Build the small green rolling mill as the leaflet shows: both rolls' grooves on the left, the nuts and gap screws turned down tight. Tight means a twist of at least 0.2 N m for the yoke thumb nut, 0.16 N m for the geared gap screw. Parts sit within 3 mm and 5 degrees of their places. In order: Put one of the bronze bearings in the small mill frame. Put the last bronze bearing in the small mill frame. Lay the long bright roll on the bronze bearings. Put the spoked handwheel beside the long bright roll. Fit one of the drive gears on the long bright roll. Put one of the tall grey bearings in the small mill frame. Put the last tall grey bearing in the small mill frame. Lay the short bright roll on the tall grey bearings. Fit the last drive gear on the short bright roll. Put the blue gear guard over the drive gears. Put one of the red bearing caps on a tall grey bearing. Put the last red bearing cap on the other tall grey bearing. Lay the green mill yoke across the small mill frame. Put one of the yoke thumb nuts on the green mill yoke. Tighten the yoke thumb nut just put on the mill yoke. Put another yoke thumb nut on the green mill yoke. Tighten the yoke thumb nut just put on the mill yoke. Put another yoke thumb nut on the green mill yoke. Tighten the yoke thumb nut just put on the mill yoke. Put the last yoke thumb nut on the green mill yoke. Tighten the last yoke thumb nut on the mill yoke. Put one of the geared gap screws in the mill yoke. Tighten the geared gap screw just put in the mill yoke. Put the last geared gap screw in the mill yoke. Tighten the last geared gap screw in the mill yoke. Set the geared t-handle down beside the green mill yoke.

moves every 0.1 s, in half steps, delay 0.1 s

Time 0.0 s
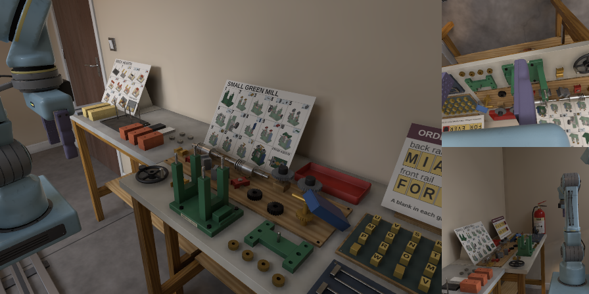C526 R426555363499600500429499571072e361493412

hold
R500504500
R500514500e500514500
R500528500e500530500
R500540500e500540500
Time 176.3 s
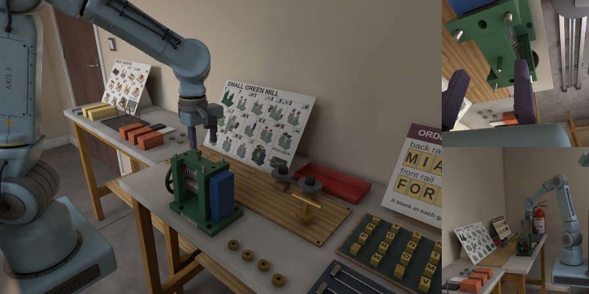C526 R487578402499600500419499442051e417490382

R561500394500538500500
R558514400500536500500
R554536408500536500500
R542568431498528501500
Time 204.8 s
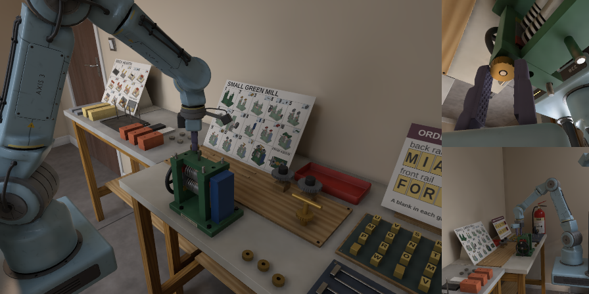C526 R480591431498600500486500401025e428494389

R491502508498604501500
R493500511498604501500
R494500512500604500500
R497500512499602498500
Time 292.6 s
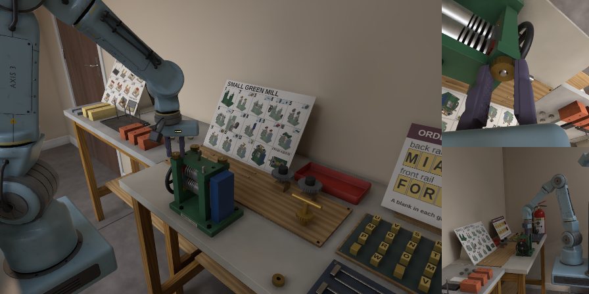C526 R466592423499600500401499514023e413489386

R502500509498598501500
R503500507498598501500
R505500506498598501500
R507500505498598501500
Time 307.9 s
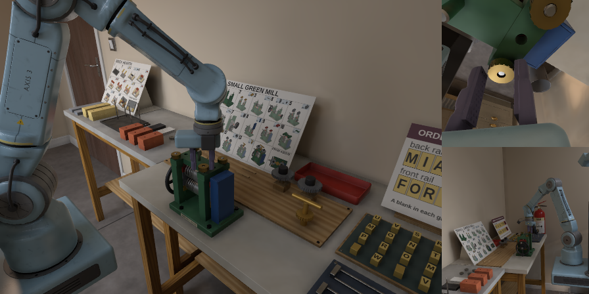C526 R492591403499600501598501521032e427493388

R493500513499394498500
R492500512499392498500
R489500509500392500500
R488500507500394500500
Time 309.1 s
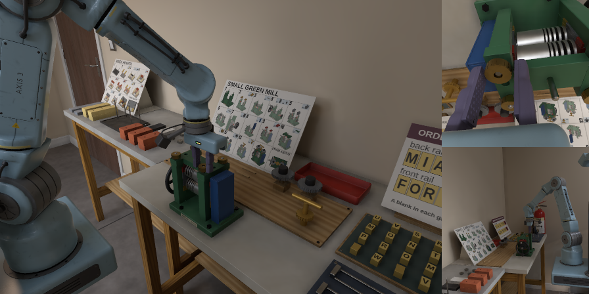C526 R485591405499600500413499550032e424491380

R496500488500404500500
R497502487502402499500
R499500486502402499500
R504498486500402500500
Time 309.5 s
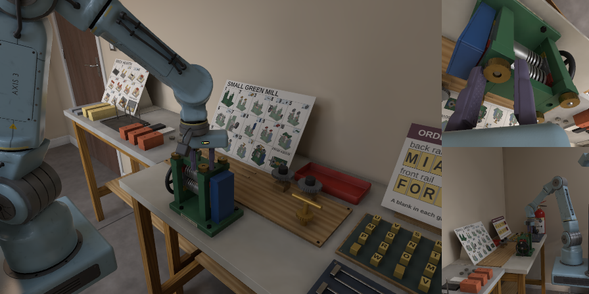C526 R484591402499600500402499478032e423491377

R508500488500402500500e508502478
R510502490500400500500e511504476
R510500490502400499500e512504477
R512500496502396499500e512506477
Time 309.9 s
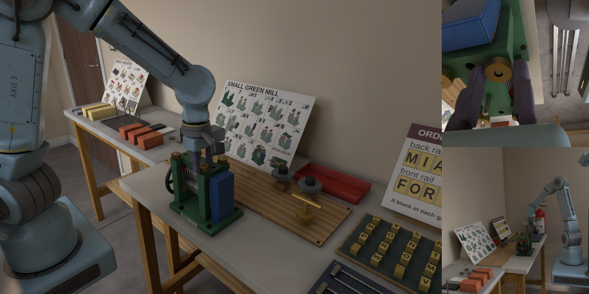C526 R486591399499600500445499417032e425492372

R513500500500398500486
R510502502500434500500
hold
hold
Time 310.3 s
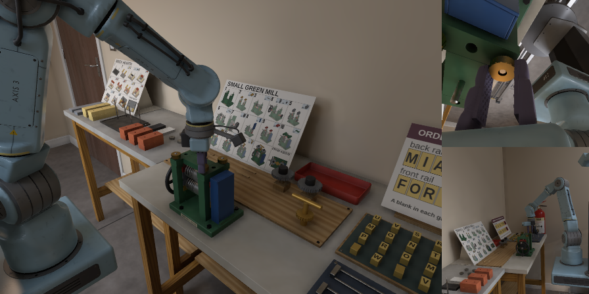C526 R488591399500600500491500400024e427493369

hold
R500500500
R500500500500500500490
hold
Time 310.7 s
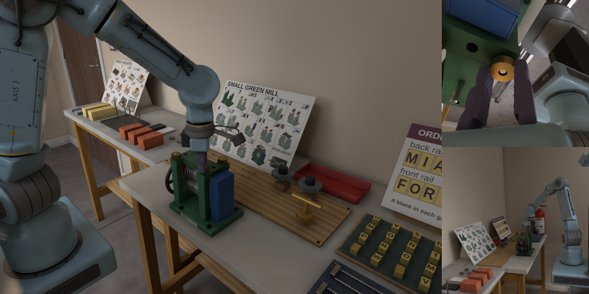C526 R488591400500600500491500400024e427493369

hold
R494500502500546500500
R491500505498590501500
R489500506498602501500
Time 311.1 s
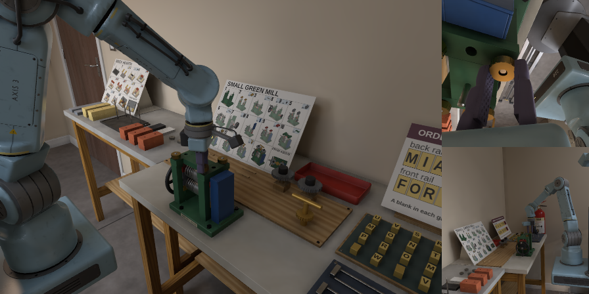C526 R487591400499600500459499409023e426493372

R491500508500604500500
R492500506500604500500
R493500508500602500500
R495500509498602501500
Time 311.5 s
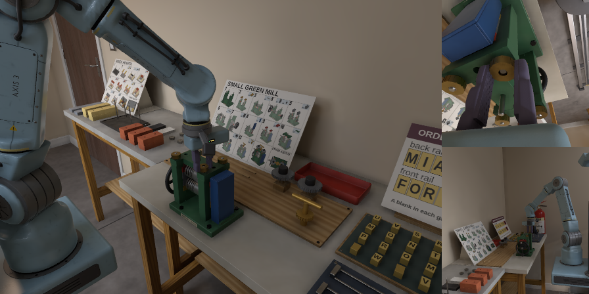C526 R485591402499600500406499465023e424492376

R496500508498604501500
R498500510498602501500
R499500508500602503500
R501500507500604503500
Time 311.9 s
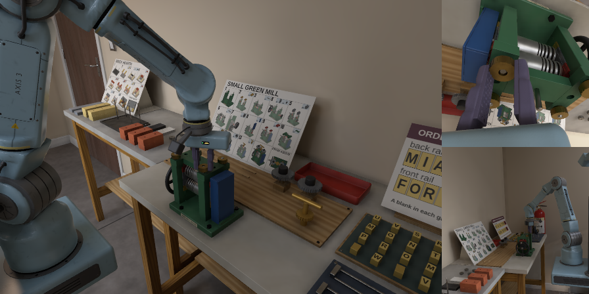C526 R486591404499600500409499541023e424492380

R502500506500604503500
R502500506500604503500
R504500505500602503500
R503498503500604503500
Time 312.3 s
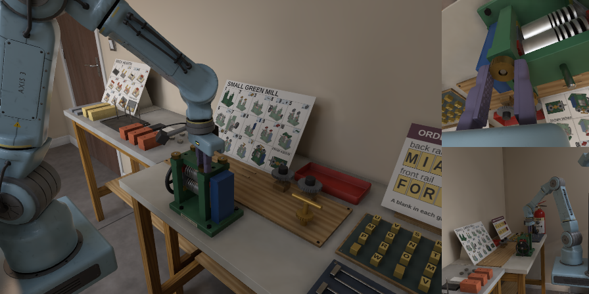C526 R488591405499600500464499593023e425492383

R504498502500604503500
R504498499500608503500e507502505
R504498499500608503500
R503498497500608503500
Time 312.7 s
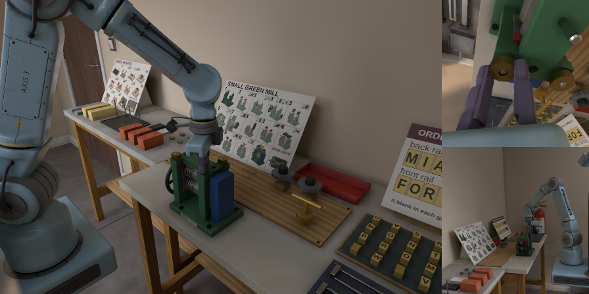C526 R490591405500600500542500591023e426492385

R502498496500608503500
R501498494501608502500
R501498494501608502500
R498500494503608503500
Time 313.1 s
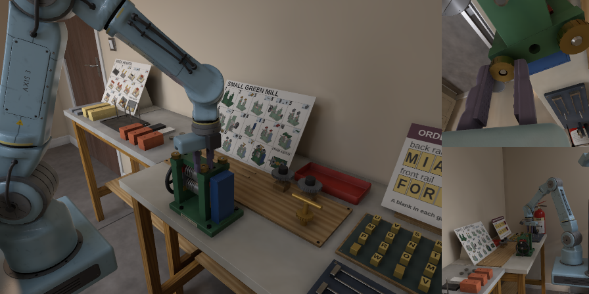C526 R491591403500600500595500531023e426493388

R498500494501608502500
R495500494501606502500
R493500495501608502500
R492500496501606502500
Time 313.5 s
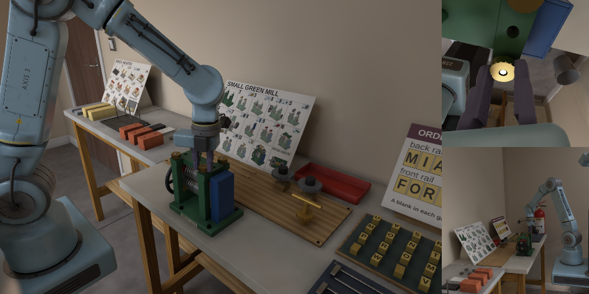C526 R491591401500600500587500451023e425492390

R492500496501602502500
R490500498501602502500
R490500498501600502510
R493498498501568502509
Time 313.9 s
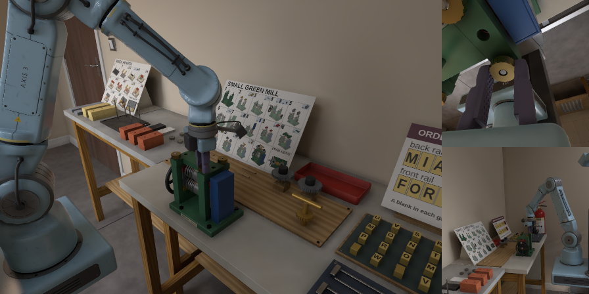C526 R489591399500600500528500404026e423492392

R496498495501522502500
R503500497501468502500
R511500501500424500500e512502486
R513500507500402500500
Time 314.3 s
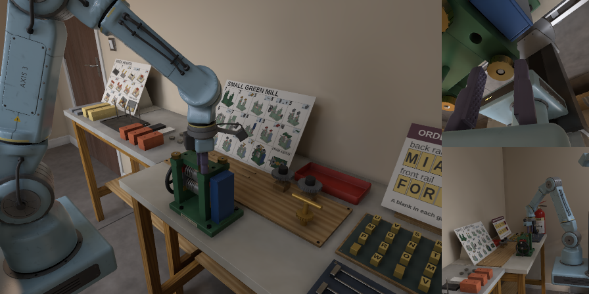C526 R490591399499600500545501410032e424492391

R512498508502396499500
R509500511502394499500
R507500512500392500500
R504500515500392500500
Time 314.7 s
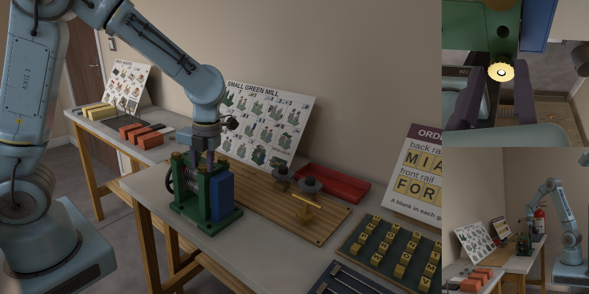C526 R492591401499600500595501470032e426493389

R501502514502392499500
R498500514502394499500
R496500514500394500500
R493500513500394500500
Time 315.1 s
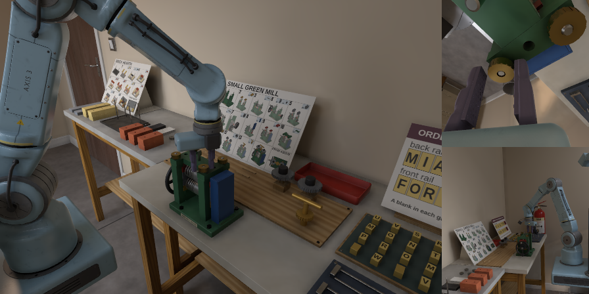C526 R491591405499600501587501550032e427493387

R489500512502394499500
R486500508502394499500e496498483
R487500506499394498500e496498483
R487500503499394498500
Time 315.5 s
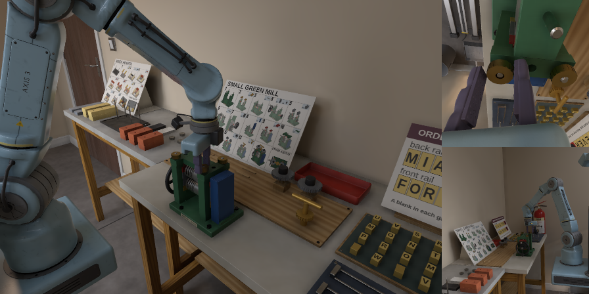C526 R489591406498600500523500597032e426493384

R486500501502396499500
R486498496502398499500
R487498493500398500500
R487500493500398500500
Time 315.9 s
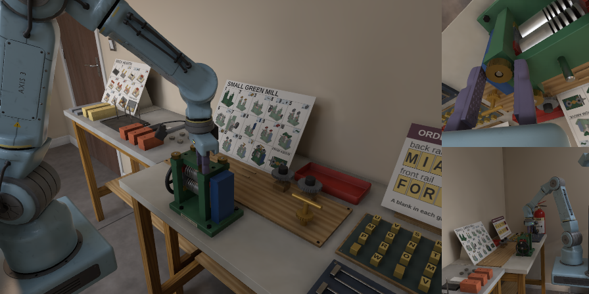C526 R486591406498600500447499585032e424492382

R490502490500400500500
R493500488502402499500
R496500488502402499500
R497500487500402500500
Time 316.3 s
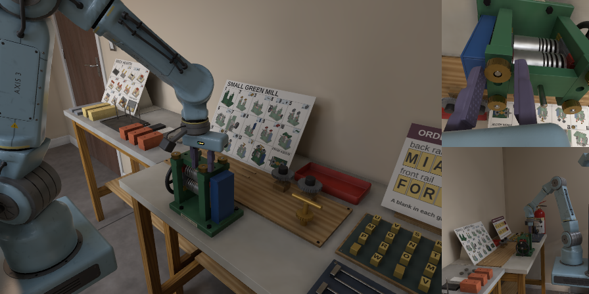C526 R484591404499600500403499525032e423491379

R499500486500402500500e502500480
R502500486500402500500e502500478
R504500486502402499500
R508500491502402499500
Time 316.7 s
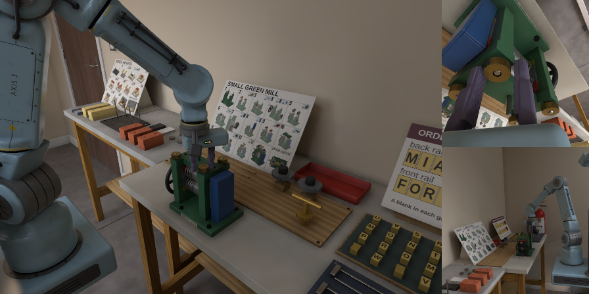C526 R484591401499600500412499452032e424491375

R510500490500398500500
R512500493500396500500
R513500497500394500500
R511500501500414500486
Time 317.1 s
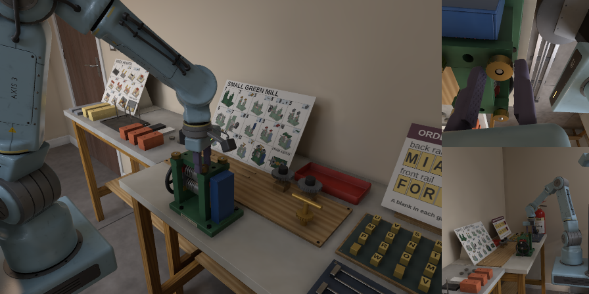C526 R487591399499600500472499404032e426493371

R507502502501456502500
hold
hold
hold
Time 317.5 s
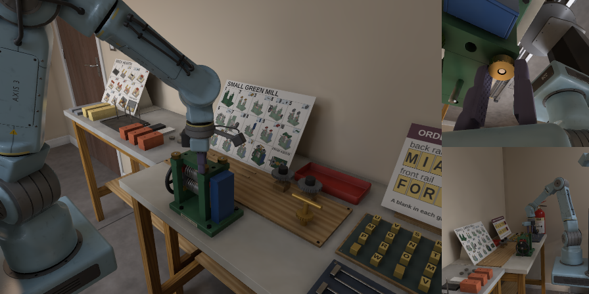C526 R487591399499600500491500400025e428493370

R501500502
R501500502502500499490
hold
hold
R495500504500546500500
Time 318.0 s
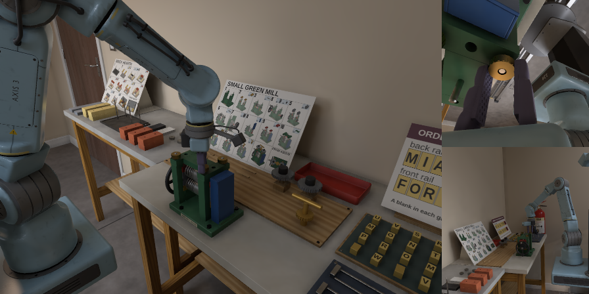C526 R487591399499600500491500400025e427493370

R492500506500592500500
R492500506500604500500
R493500508500604500500
R493500508498604501500
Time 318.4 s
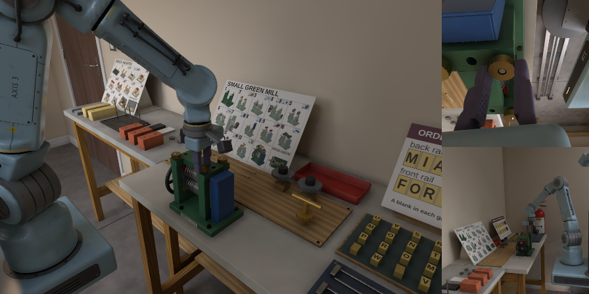C526 R486591401499600500427499432025e425492375

R496500508498602501500
R496500508498602501500
R499500508498602501500
R499500508498602501500e501500507
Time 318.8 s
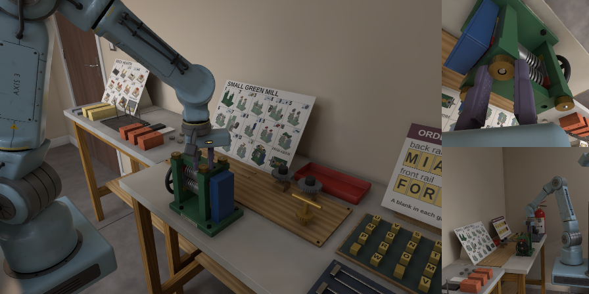C526 R485591403499600500400499503025e424492379

R501500507498604501500
R502500506498602501500
R502500506500604503500
R504500505500604503500
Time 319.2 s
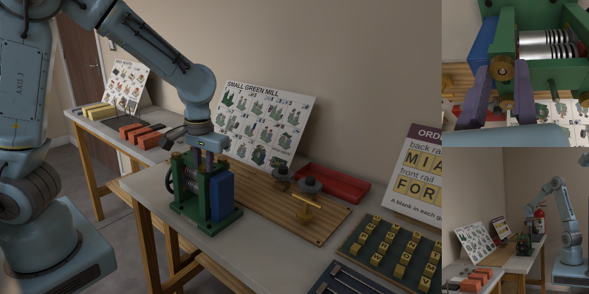C526 R486591405499600501432499573025e425492381

R505500503498602501500
R508500507498602501500
R508500504501604502500
R508500501501606502500
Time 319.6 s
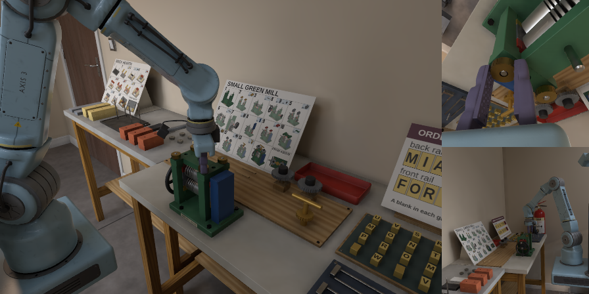C526 R488591405499600500503500600023e425492384

R509500498500606503500
R507500497500606503500
R506500495501608502500
R505500493500608500500
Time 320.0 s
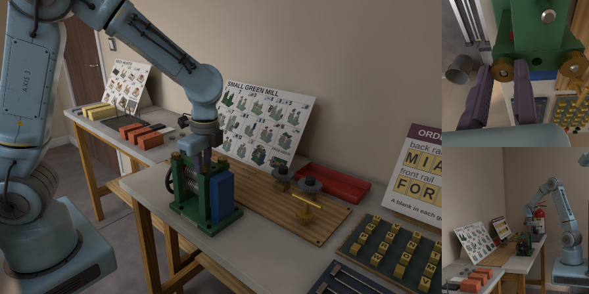C526 R490591405499600501575500566023e426493387

R502500490500606503500
R501500489500608503500
R498500488500608503500
R496500488500608503500e495498504
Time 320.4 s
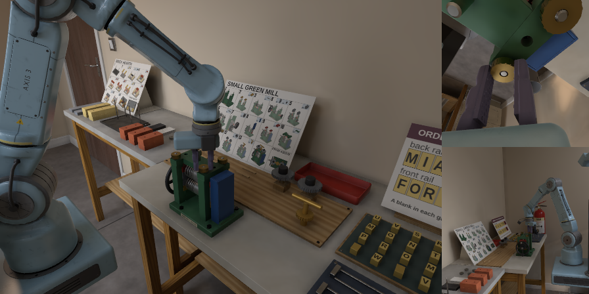C526 R491591402500600501599501490023e425493389

R494500489500606503500e494498502
R490500490500604503500
R488500492500602503500
R488500494500602503500
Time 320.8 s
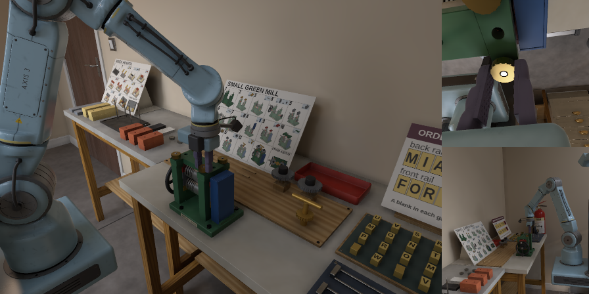C526 R490591400500600500562500422023e424492391

R486500496500600503510
R489500496500568503509
R495498494501522502500
R503498495501468502500
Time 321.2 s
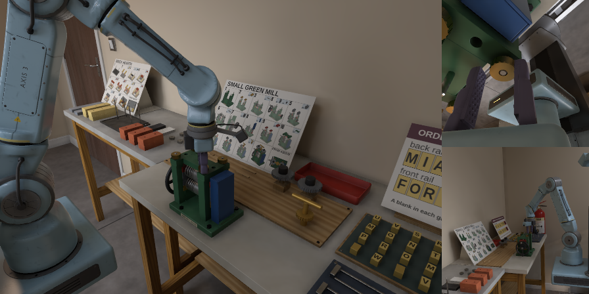C526 R489591399499600500518500402032e422492392

R510500500500424500500
R513502507500402500500
R510500510502394499500
R509500511502392499500
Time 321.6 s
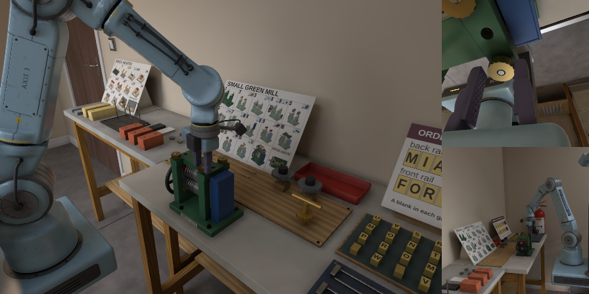C526 R491591400499600501576501434032e425493390

R507500512499392498500
R504500515499392498500
R501500514500394500500e509500485
R498500514500392500500
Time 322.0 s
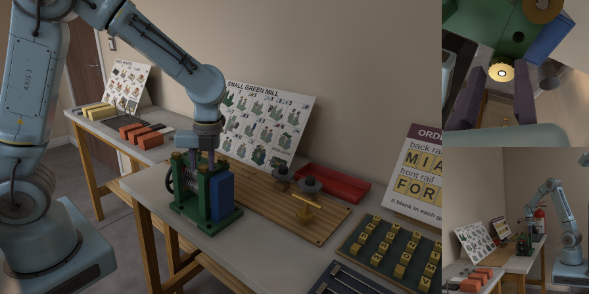C526 R492591403499600500599501511032e426493388

R496500514502394499500
R491500515502394499500
R490500510500394500500
R489500509500392500500
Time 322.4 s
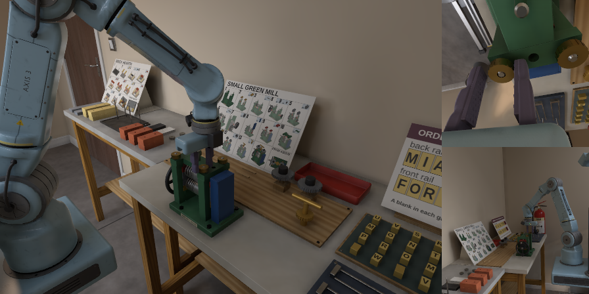C526 R490591406499600501560500580032e427493386

R487500506500394500500
R484500503500394500500
R484500500502396499500
R488498497502396499500
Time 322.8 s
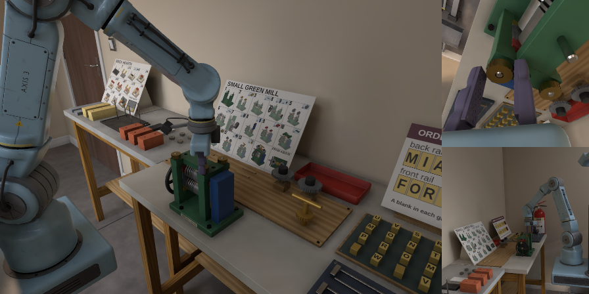C526 R487591407498600501483499599032e425492384

R488498494500398500500e493498482
R488500492500400500500e495498481
R490500490502400499500e495498484
R491500489502400499500
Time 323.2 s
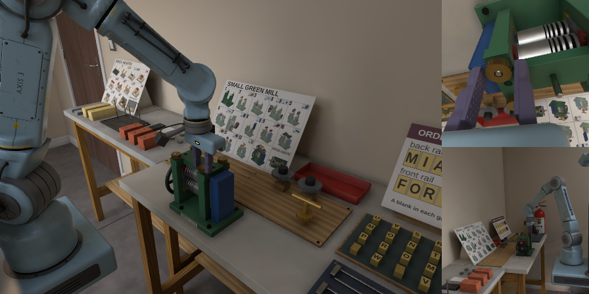C526 R485591405498600500419498558032e424491380

R494502487500402500500
R497500487500402500500
R500500487502402499500
R502500486502402499500
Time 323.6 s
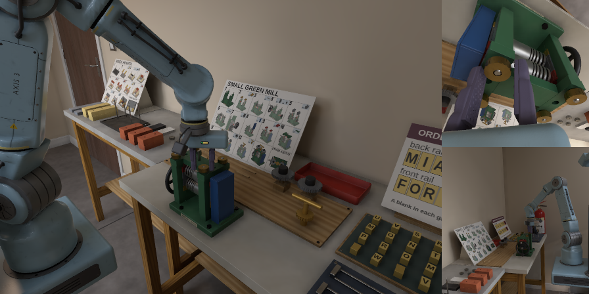C526 R484591402498600500401498488032e423491377

R504500486500402500500
R508500488500400500500
R510500490502400499500
R511500491502398499500e513506474
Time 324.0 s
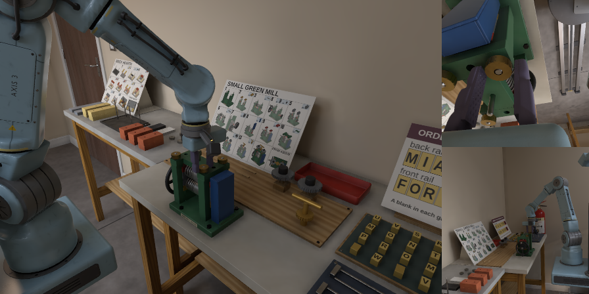C526 R485591400499600500437499423032e425492374

R513500497500394500500e519508469
R513502500500414500486e518508478
R507500502500458500500
R501500504
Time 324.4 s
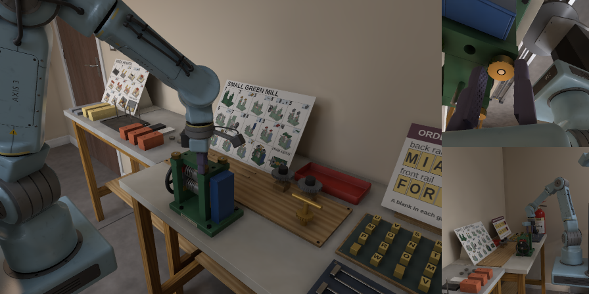C526 R488591399499600500491500400026e428493369

hold
hold
hold
R500500503500500500490
hold
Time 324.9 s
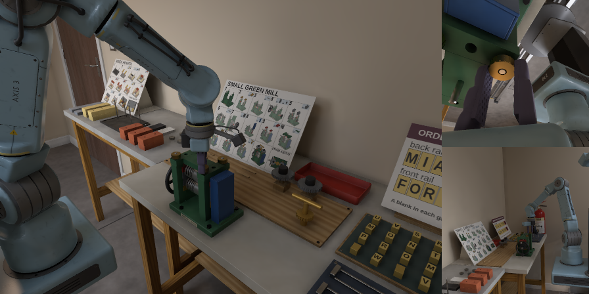C526 R488591399499600500492500400025e428493369

hold
R495500504500546500500
R491500505500592500500
R491500508500606500500
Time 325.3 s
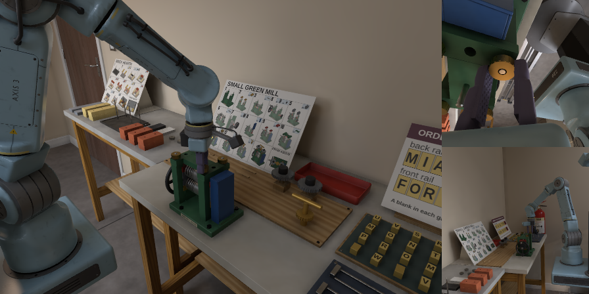C526 R487591400499600500459499409025e427493372

R491500508500604500500
R493500508500602500500
R495498509500602500500
R496498508498602501500
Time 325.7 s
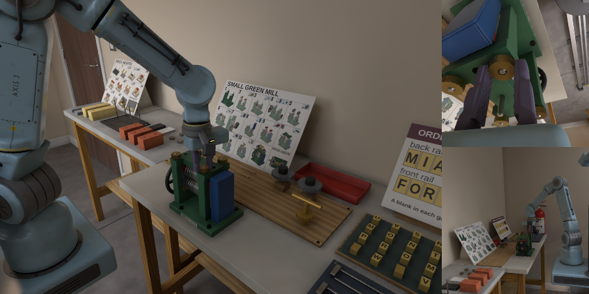C526 R485591402499600500406499465025e424492376

R498498510498604501500
R499498508500604500500
R501498507500602500500
R501498507498604501500
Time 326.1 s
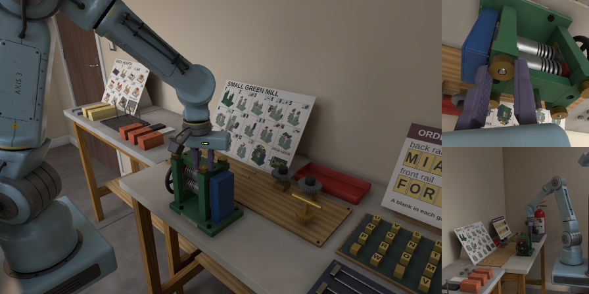C526 R486591404499600501409499541025e424491380

R502498506500604503500
R504498505500602503500
R507498505498602501500
R508498507498602501500
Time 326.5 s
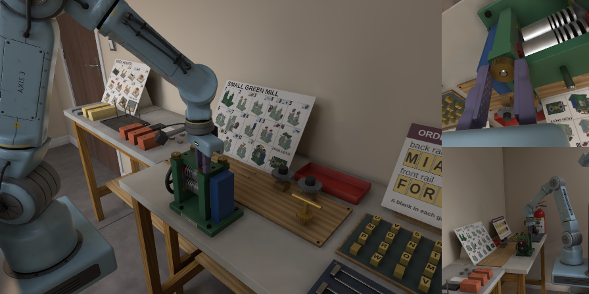C526 R487591405499600500465499594023e425492383

R508498504498602501500
R508498501501606502500
R509498498501608502500e505502506
R507498497500608503500e507502505
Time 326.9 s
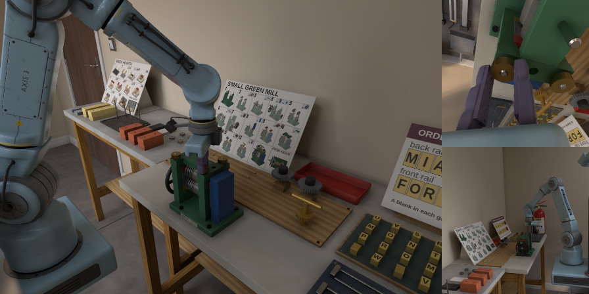C526 R489591405499600501542500591023e426492385

R508498494500608503500e503502507
R505498493498606501500
R502498490498608501500
R501500489500608503500
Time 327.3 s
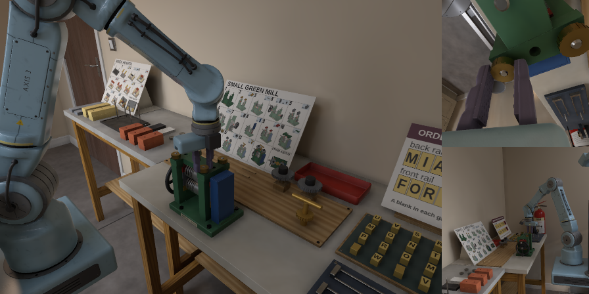C526 R491591404499600500595500531023e426493388

R498500488500608503500
R496500488500606503500
R494500489500606503500
R490500490500608503500
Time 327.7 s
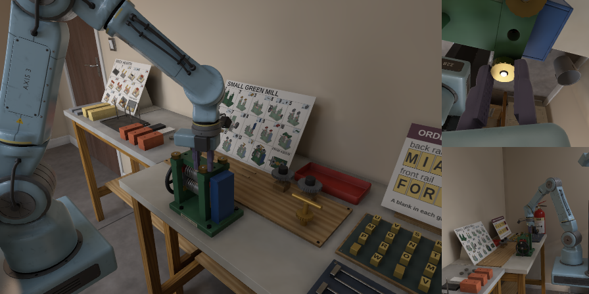C526 R491591401500600500588501452023e425492390

R488500492500608503500
R487500493500604503500
R486500496500596503510
R491498495501564502509
